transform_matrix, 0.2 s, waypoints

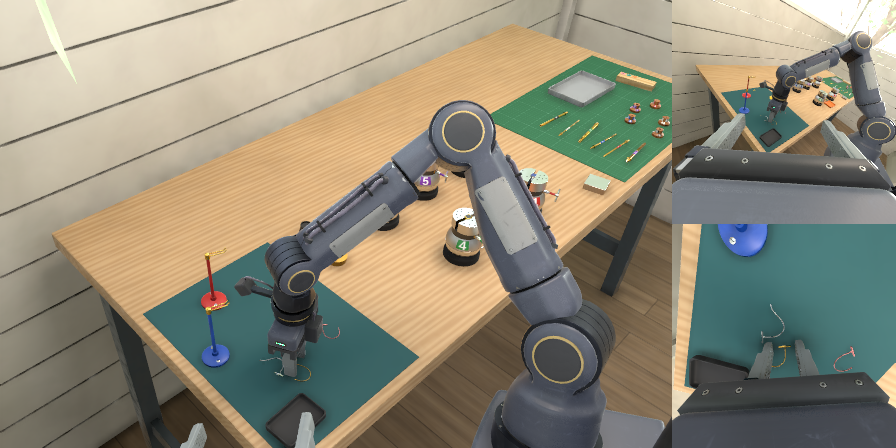R 476 -207 13, 0 0 -100, -9 -100 0, 31. L 432 102 284, 12 -95 -28, -95 -19 23, 110. Camera 274 451 880, 16 -76 -63, -98 -22 2
right matrix: 0.996 -0.094 0.003 0.476 -0.094 -0.996 0.000 -0.207 0.003 0.000 -1.000 0.013; gripper: 0.031
left matrix: 0.271 -0.955 0.123 0.432 -0.236 -0.190 -0.953 0.102 0.933 0.229 -0.277 0.284; gripper: 0.110

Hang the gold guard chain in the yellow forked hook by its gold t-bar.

right matrix: 0.996 -0.094 0.004 0.475 -0.094 -0.996 -0.001 -0.208 0.004 0.000 -1.000 0.011
left matrix: 0.270 -0.955 0.123 0.432 -0.236 -0.190 -0.953 0.102 0.933 0.229 -0.277 0.283
